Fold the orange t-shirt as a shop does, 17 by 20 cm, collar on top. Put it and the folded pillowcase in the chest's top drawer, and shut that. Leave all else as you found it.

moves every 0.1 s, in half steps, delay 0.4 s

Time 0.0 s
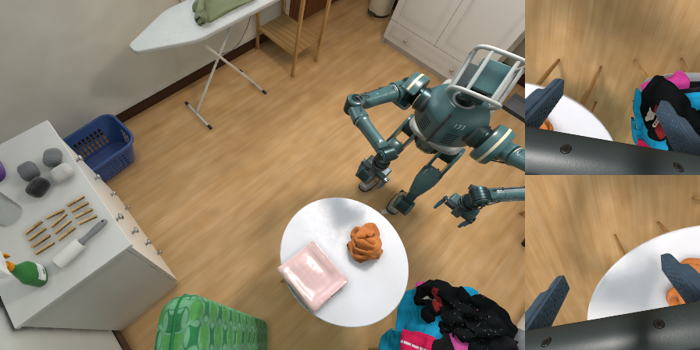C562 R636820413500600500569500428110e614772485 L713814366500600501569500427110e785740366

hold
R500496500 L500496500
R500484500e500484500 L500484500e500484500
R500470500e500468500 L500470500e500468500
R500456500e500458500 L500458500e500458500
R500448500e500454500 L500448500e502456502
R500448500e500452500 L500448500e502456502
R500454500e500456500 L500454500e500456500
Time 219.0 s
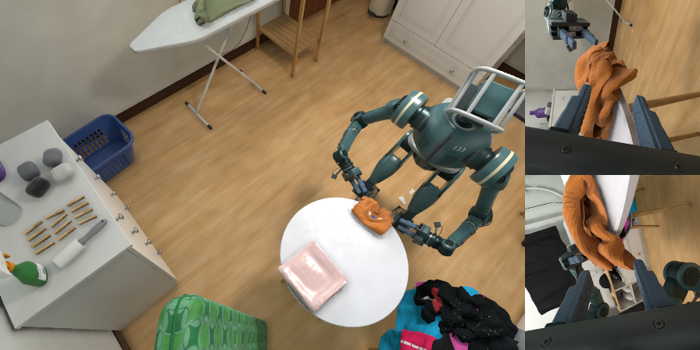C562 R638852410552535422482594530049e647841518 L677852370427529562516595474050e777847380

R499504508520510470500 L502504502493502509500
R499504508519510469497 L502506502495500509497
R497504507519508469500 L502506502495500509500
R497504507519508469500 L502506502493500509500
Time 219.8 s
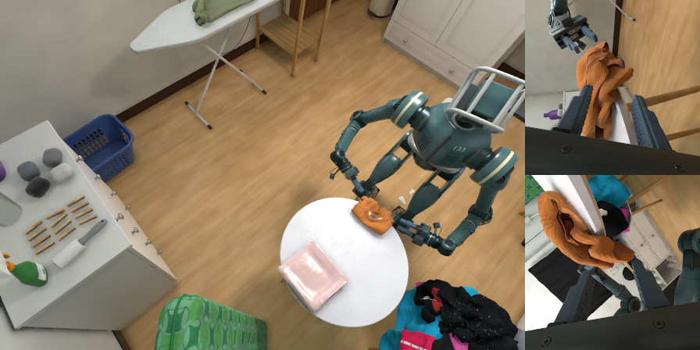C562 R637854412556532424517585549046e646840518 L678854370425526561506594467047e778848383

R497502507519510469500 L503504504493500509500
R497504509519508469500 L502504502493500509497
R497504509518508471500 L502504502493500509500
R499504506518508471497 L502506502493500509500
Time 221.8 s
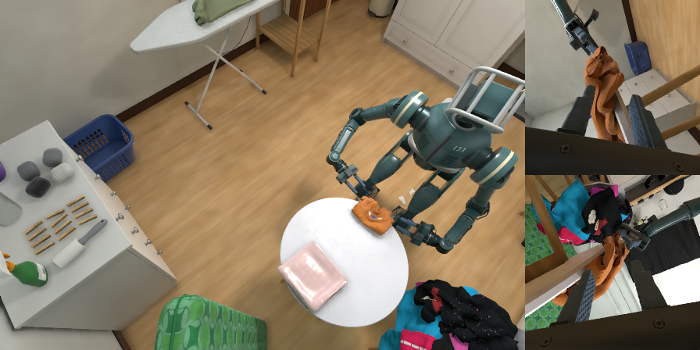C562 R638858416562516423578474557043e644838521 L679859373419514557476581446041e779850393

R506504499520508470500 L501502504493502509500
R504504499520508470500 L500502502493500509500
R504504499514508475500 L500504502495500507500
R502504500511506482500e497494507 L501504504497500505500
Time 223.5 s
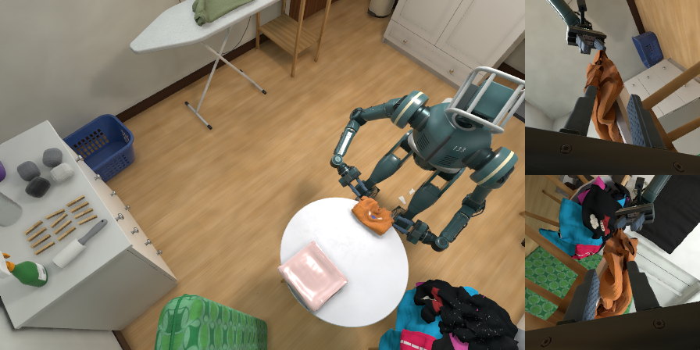C562 R642861412558511419561429534034e645838521 L676861376418509556466572440038e776851397

R518504475 L480502513
R513504482 L485502510
R507502491 L491500508
hold
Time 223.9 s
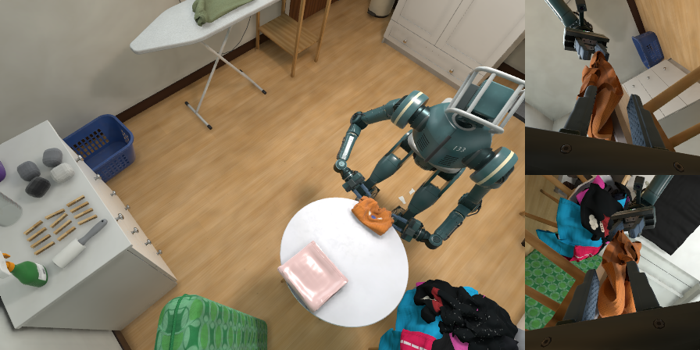C562 R647862405558511419561429534034e646841517 L670862379418509556466572440038e772852398

L500500500
hold
hold
hold
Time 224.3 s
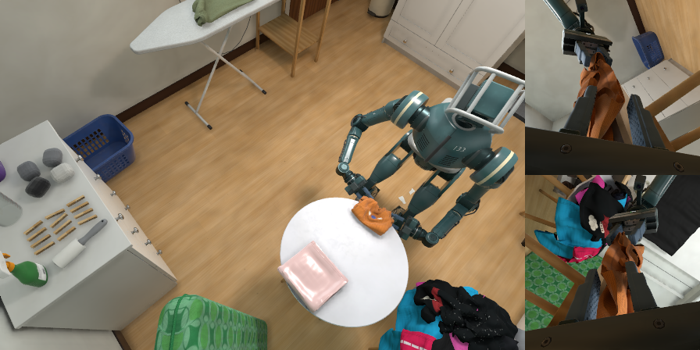C562 R649862401558511419561429534031e647843514 L667863381418509556466572440038e770852399

R500500500500500500469 L500500500498500500462
hold
hold
hold
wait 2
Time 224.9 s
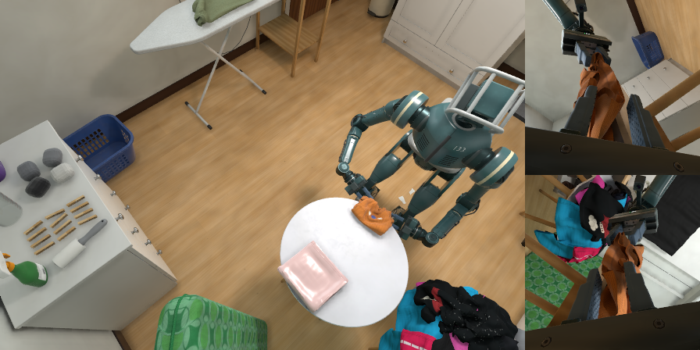C562 R649862401558511419561429534023e647843514 L667863381418509556466572439032e770852399

hold
hold
hold
hold
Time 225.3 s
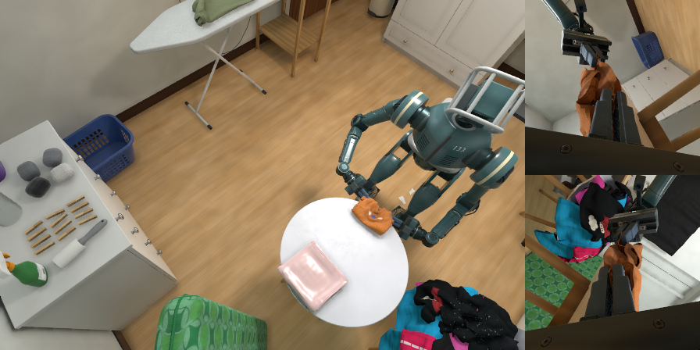C562 R649862401558511419561429534004e647843514 L668863381418509556466572439004e770852399

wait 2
R503500504503502495500 L504498501506500497500
R507500505509502490500 L507498505511500492500
R510500511514504484500 L512498510516502485500
R512498512517504479500 L514498514519502481500
R514496514517504479500 L514496514521500480500
R516494512517502481500 L514494514519500483500
R514494512515502481500 L514492512518502485500
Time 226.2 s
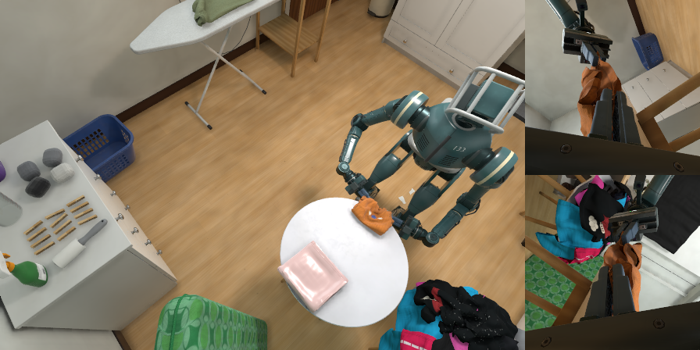C562 R649862402558511419560427532004e647842515 L668863382418509556467574441004e771852399

R514492510514504484500e491486518 L514492512518502485500
R514492512514504484500 L514490512516500485500
R514490512514502484500 L514490510514500486500
R511492508512502486500 L511492508512500488500
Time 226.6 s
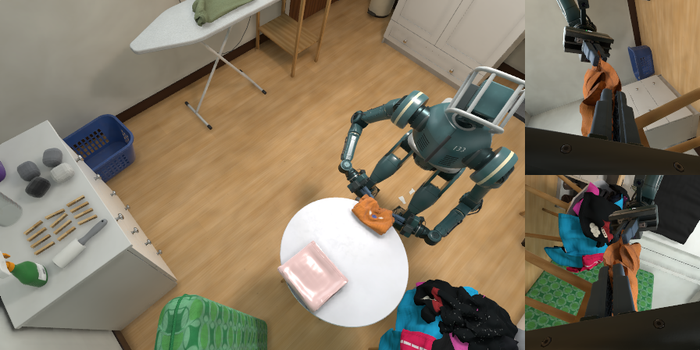C562 R653862405558513419548415521004e647840519 L671862385420512559478586453004e774852399

R507494505509502490500 L507496507511500492500
hold
hold
R500500500
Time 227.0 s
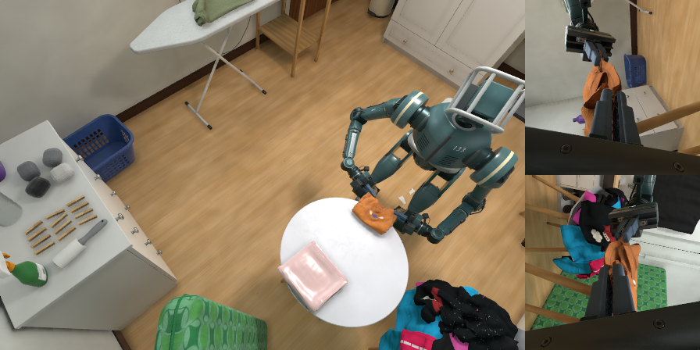C562 R656860407558514419537408511004e645838522 L674860387422514561488592463004e777851399

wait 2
R498504498497500505500 L500504498496502503500
R498510498493498509500 L497508496491502506500
R495516497490496514500 L495514495485502510500
R493518493487496518500 L493518495482504513500
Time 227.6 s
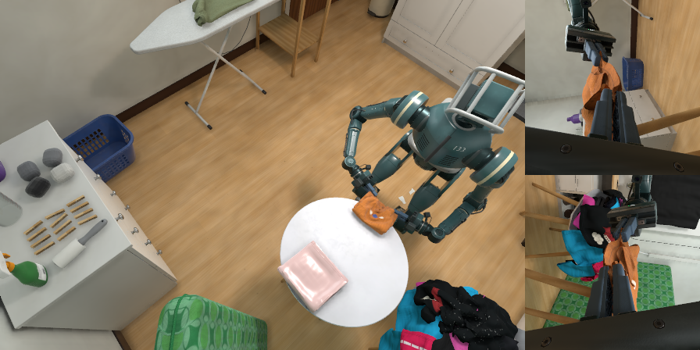C562 R657859408558514419533406507004e645837523 L675859388422514561491594468004e778850399

R490520491485496521500 L493520493480504515500
R493520493485496521500 L493520493480504515500
R495516495489498518500 L495516495482504513500
R495512497492498513500 L497512496487502510500
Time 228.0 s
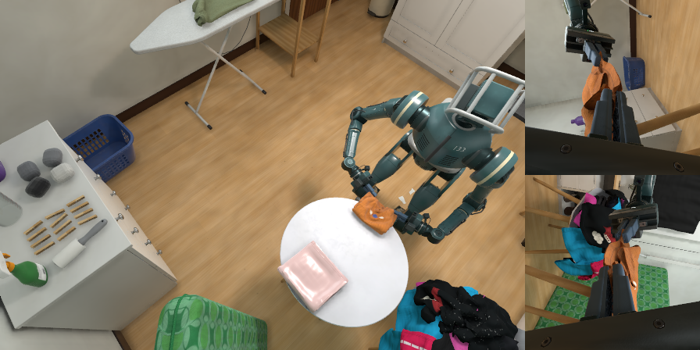C562 R656861407558514420539409512004e646838522 L675861387422514562487592462004e777851399

R498506498495498507500 L498508498493500505500
hold
L500500500
hold
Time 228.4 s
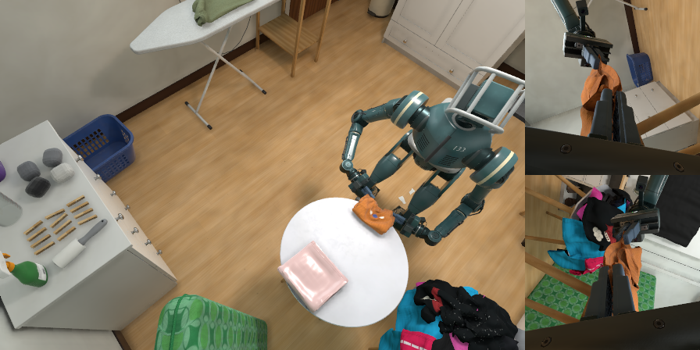C562 R655864406558514420550416521004e648840520 L673864386423514562477584452004e775851398

R500500500500500500529
hold
hold
hold
hold
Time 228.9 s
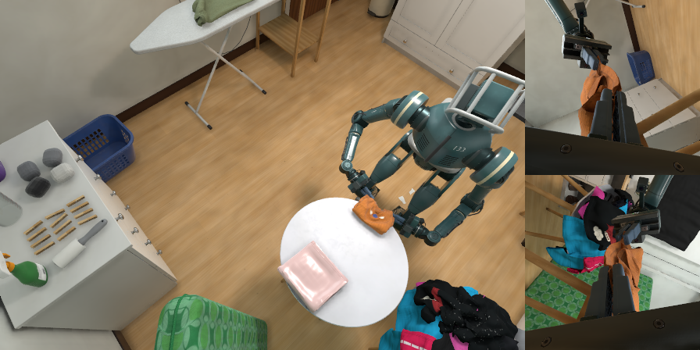C562 R654865406558514420553419524004e648841519 L673866386422514561474581448004e775851398

hold
hold
hold
R493500507
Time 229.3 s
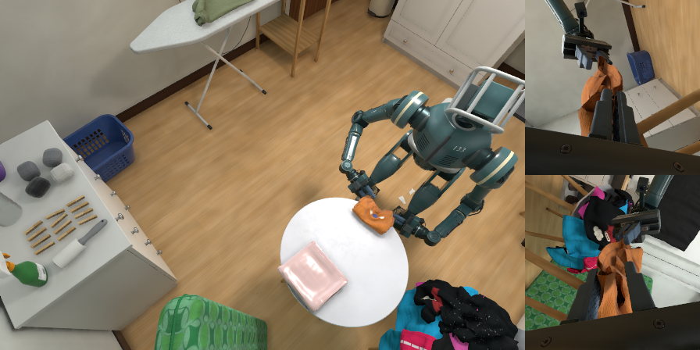C562 R654865406558514420553419524033e648841519 L673866386422514561474581448004e775851398

R486498516500500500503
R478498526
R475496530500500500503
R473494533502500498500
R475488530505502493500
R480478524514504486500
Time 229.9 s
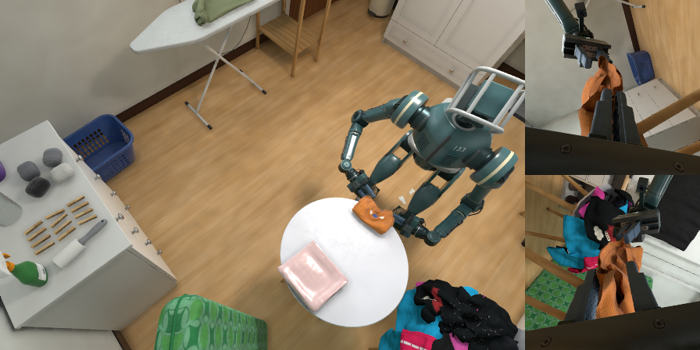C562 R653865407558514420553419524034e648840520 L673866386422514561474581448004e775851398

R484470517521504480500
R488470512519504481500
R491478508514504486500
R497490505507502493500
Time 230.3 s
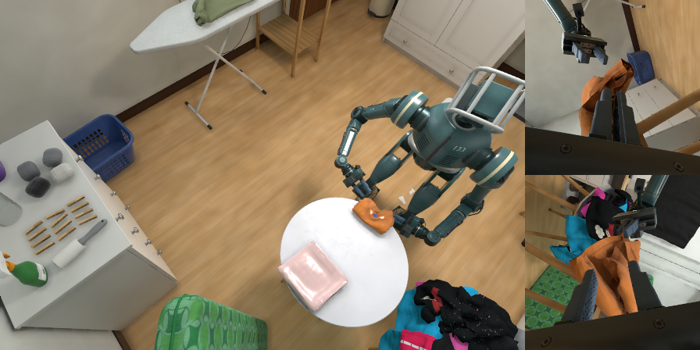C562 R647864414558515419552417522037e647837524 L673866386422514561474581448004e775851398

hold
hold
hold
hold
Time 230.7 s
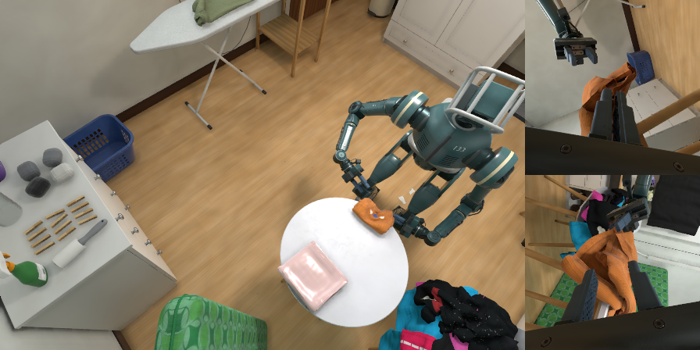C562 R645859417557517420542410510037e642832528 L673866386422514561474581448004e775851398

hold
hold
hold
hold
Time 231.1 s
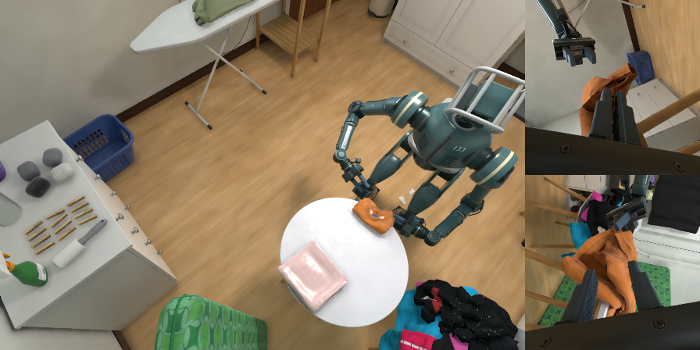C562 R644858417557518420540409509037e642832529 L673866386422514561474581448004e775851398

hold
hold
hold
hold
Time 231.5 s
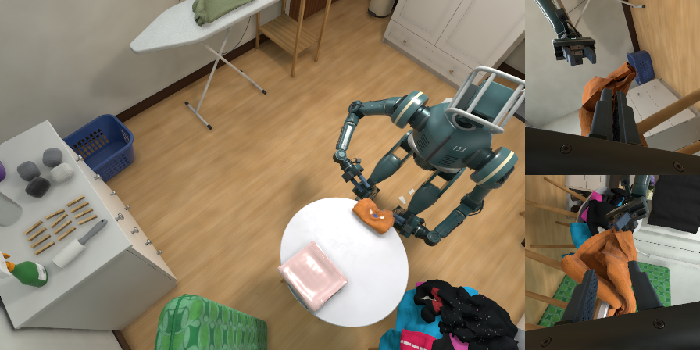C562 R644858417557518420540409509037e642832529 L673866386422514561474581448004e775851398

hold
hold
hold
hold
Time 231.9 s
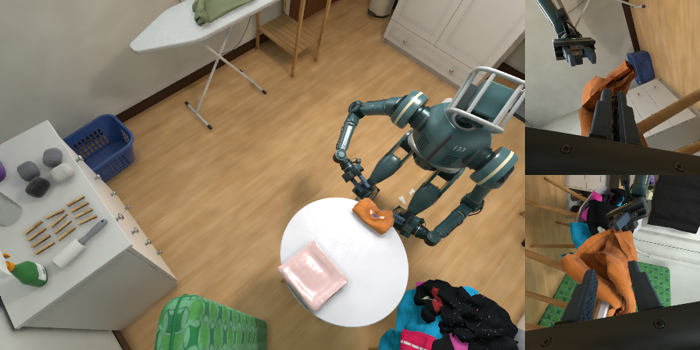C562 R644858417557518420540409509037e642832528 L673866386422514561474581448004e775851398

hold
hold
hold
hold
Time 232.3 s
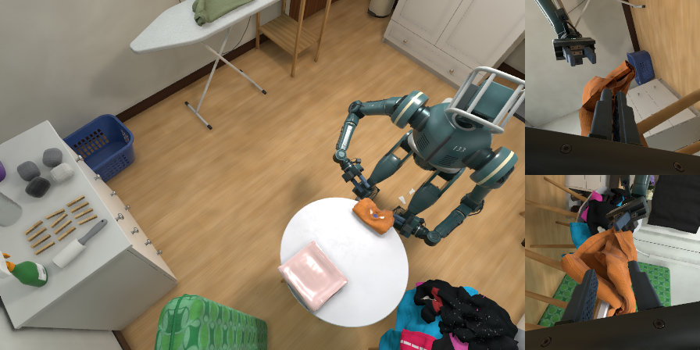C562 R644858417557518420540409509037e642832528 L673866386422514561474581448004e775851398

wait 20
R499498494503500506500
R500498488504498512500
R501498482507496519500e470486493
R502498477510496525503
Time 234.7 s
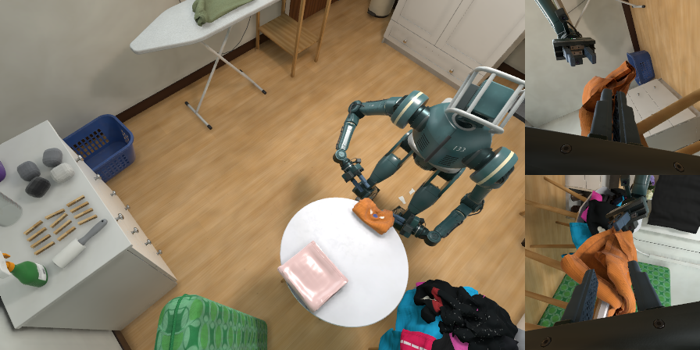C562 R644858417557518420540409509037e642832528 L673866386422514561474581448004e775851398

R502498473510496525500
R504500473507498521500
R508504476504498513500
R515508477
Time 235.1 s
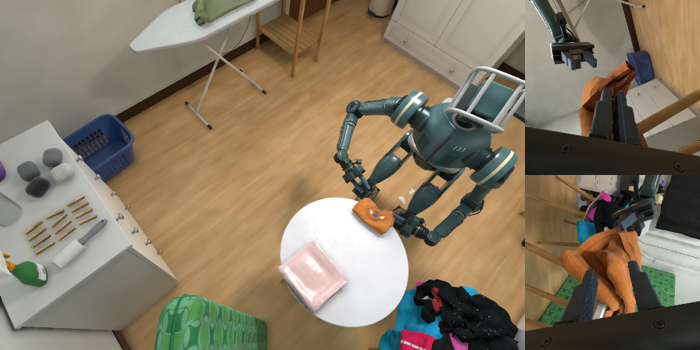C562 R645858414557527422549413506037e639830527 L673866386422514561474581448004e775851398

R516512475
R518514477
R517512477
R517512477
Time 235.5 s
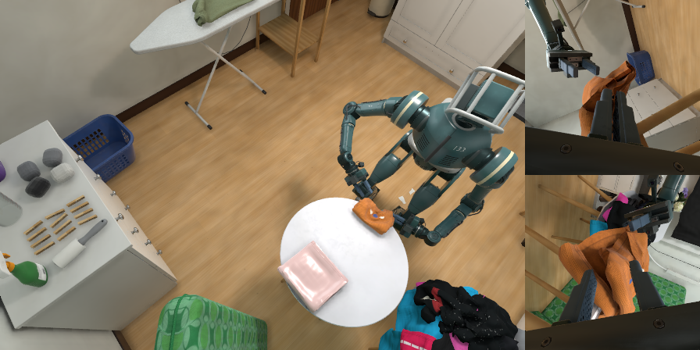C562 R646858409554538425560420503040e633829524 L673866386422514561474581448004e775851398

R513510482
R510508486
hold
R502500498
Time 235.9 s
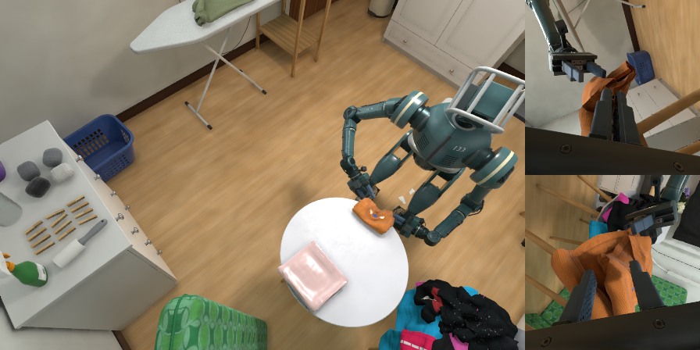C562 R650861403554538425560420503040e634833519 L673866386422514561474581448004e775851398

hold
hold
hold
R497498496500500500484
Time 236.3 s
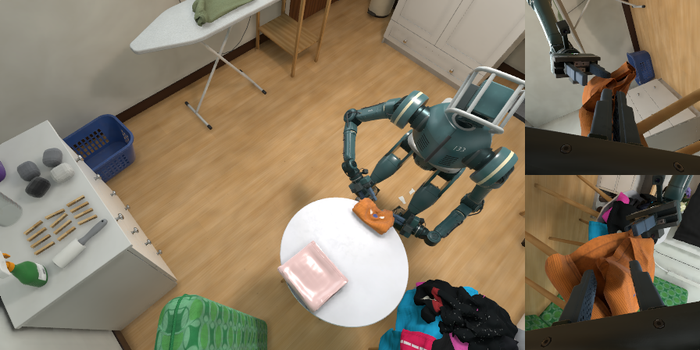C562 R652862401554538425560420503040e635835516 L673866386422514561474581448004e775851398

R497498492500500500471
R496496490
R497494492
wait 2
R500500500
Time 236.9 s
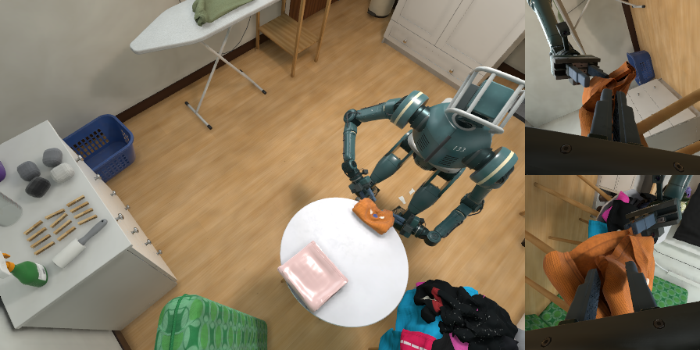C562 R651862400554538425560420503027e635835516 L673866386422514561474581448004e775851398

R500500500500500500494
R500500500500500500494
hold
hold
hold
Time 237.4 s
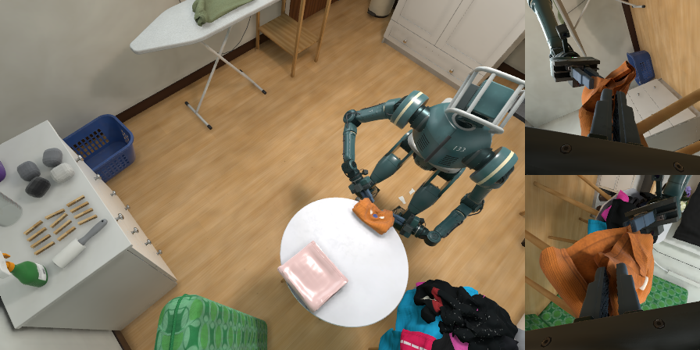C562 R651861399554538425560420503011e634835515 L673866386422514561474581448004e775851398

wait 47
L500500500500500500525
hold
hold
hold
hold
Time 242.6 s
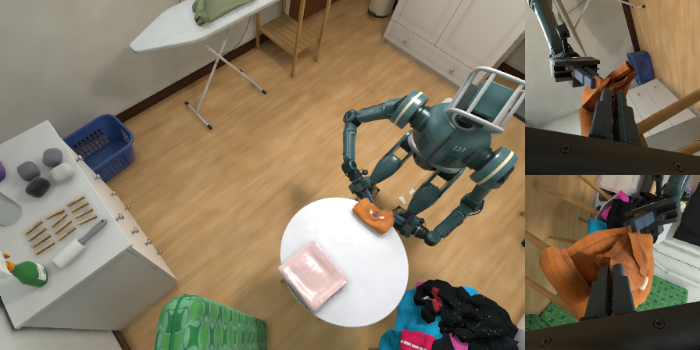C562 R651861399554538425560420503004e634835515 L673866386422514561474581448004e775851398

hold
hold
hold
hold
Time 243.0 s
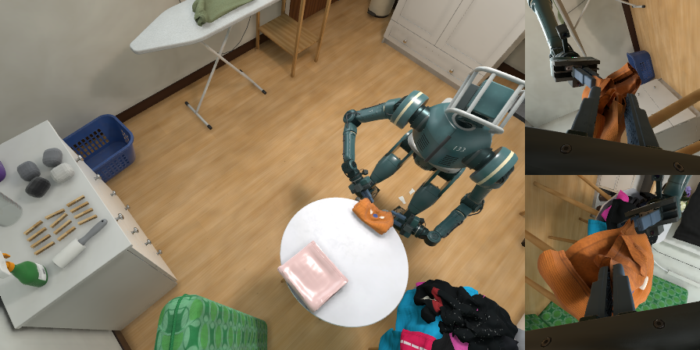C562 R651861399554538425560420503004e634835515 L673866386422514561474581448029e775851398

hold
L505500495
L512500488500500500503
L521500480
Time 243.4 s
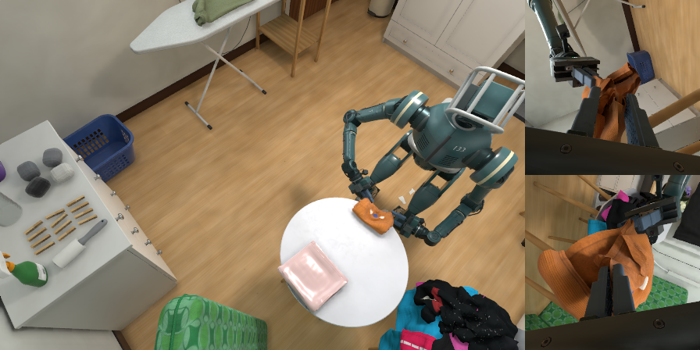C562 R651861399554538425560420503004e634835515 L673866386422514561474581448029e775851398

L526500475500500500503
L528500471
L528498473
L522490476503500491500
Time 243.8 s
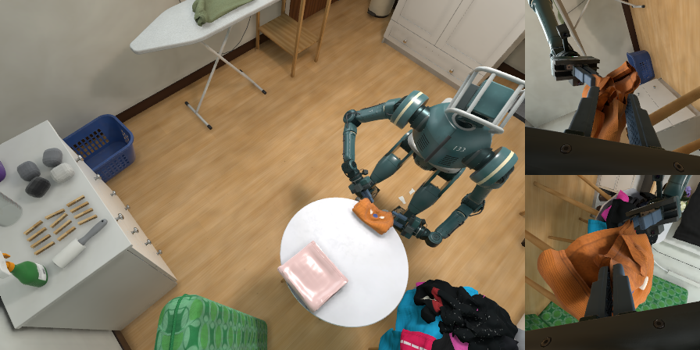C562 R651861399554538425560420503004e634835515 L675866384422514561474581448032e776851397

L517478481506498485504e514494488
L514470484507496479500
L514470486507496479500
L510474488505496483500
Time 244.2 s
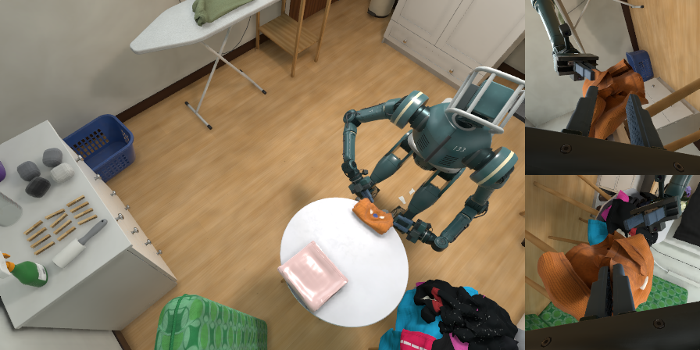C562 R651861399554538425560420503004e634835515 L681865378422515561474582448035e779850395

L507482491504498487500
L503490495
hold
hold
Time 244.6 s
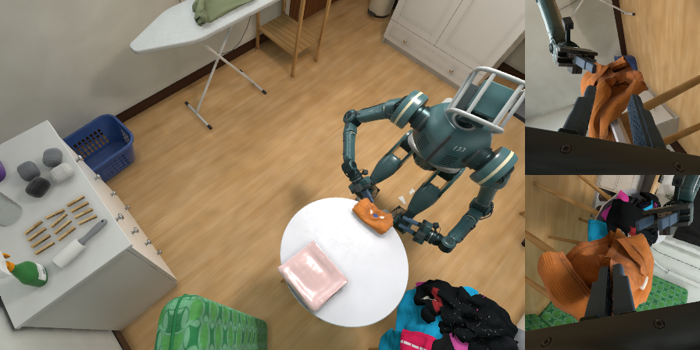C562 R651861399554538425560420503004e634835515 L684859375424523560488587451039e782848391

hold
hold
hold
hold
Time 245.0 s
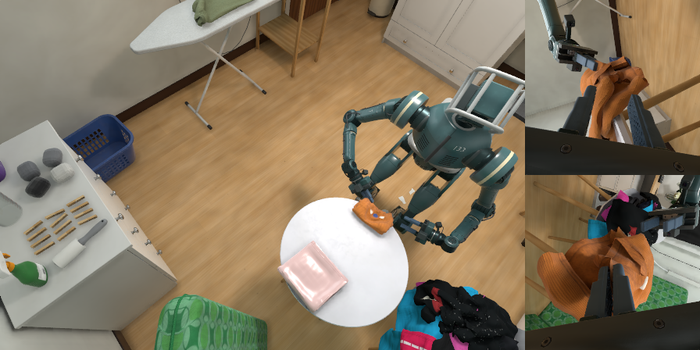C562 R651861399554538425560420503004e634835515 L684857374425526560492588452039e784847389

hold
hold
hold
hold
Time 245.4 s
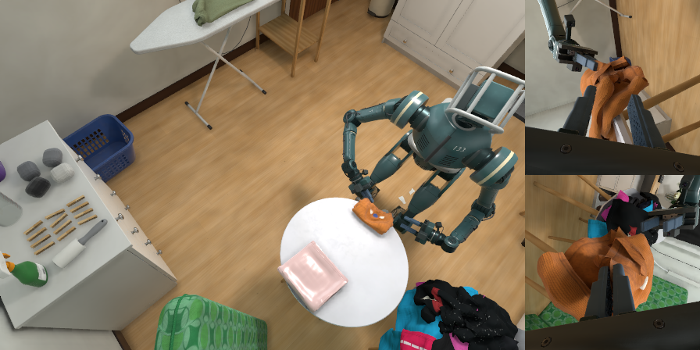C562 R651861399554538425560420503004e634835515 L684857374425526560492588452039e784847389

hold
hold
hold
hold
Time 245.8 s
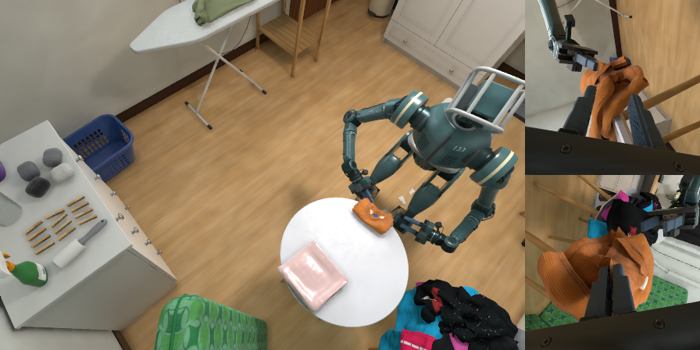C562 R651861399554538425560420503004e634835515 L684857374425526560492588452039e783847389

hold
hold
hold
hold
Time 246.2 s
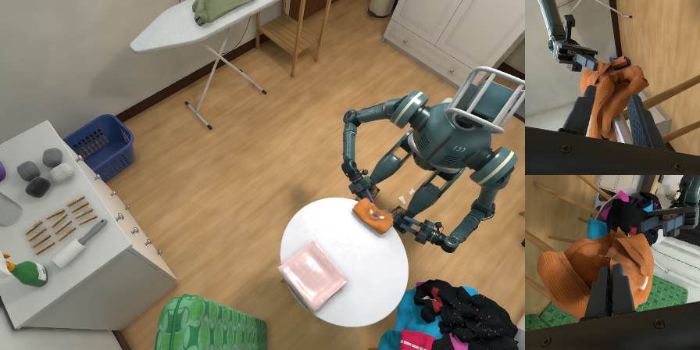C562 R651861399554538425560420503004e634835515 L684857374425526560492588452039e783847389

L495502505500500498500
L487502510501500496500
L481502517501502494500
L475502522501502494500
L472504525503502493500
L472504525
L473508523
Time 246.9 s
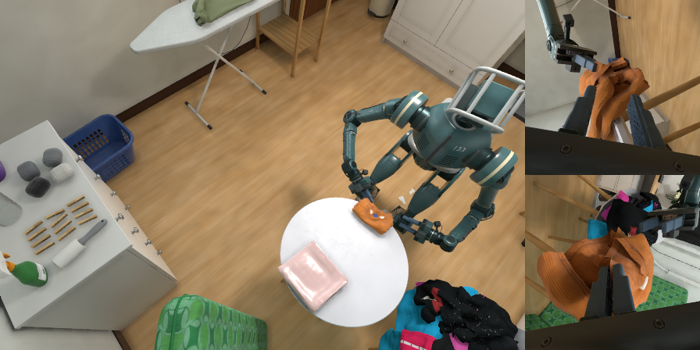C562 R651861399554538425560420503004e634835515 L682858376425527561494588453039e783848389

L473510523
L473510523
L473510523
L479508518
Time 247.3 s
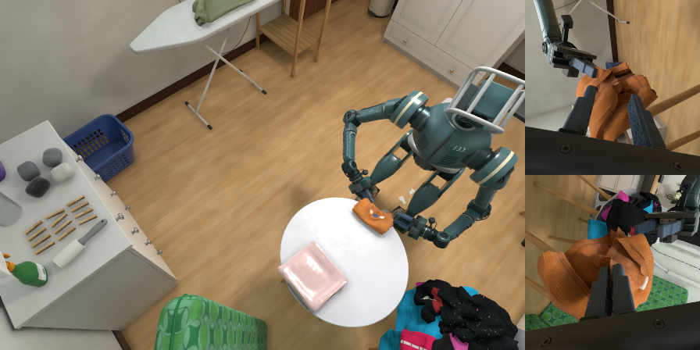C562 R651861399554538425560420503004e634835515 L677859381427529562496589454039e779849389

L484506515
hold
hold
hold
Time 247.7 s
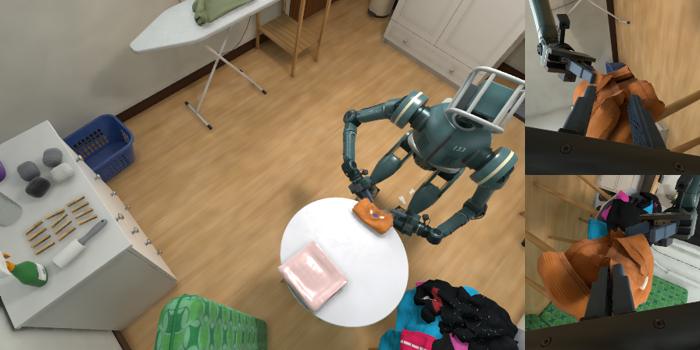C562 R651861399554538425560420503004e634835515 L671861386427529562496589454039e775850391

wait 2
L496498499500500498483
L493494495500500498461
L493492493
L493494493
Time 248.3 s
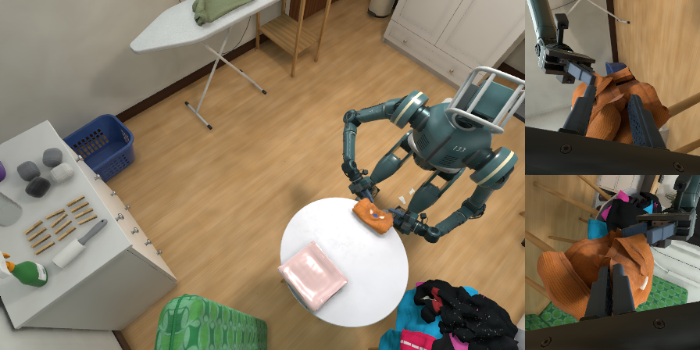C562 R651861399554538425560420503004e634835515 L670861387427529562496589454039e774851392

hold
hold
hold
hold
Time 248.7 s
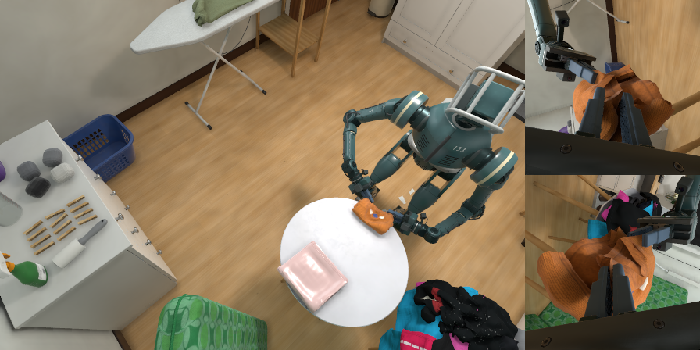C562 R651861399554538425560420503004e634835515 L668860386427530562497589454015e773851390

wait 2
R500496502503504493500 L500496500504500497500
R501490504508506487500 L502490498509498494500
R503484508511508480500 L506486497513496490500
R504480510514510473500 L508482497516496485500
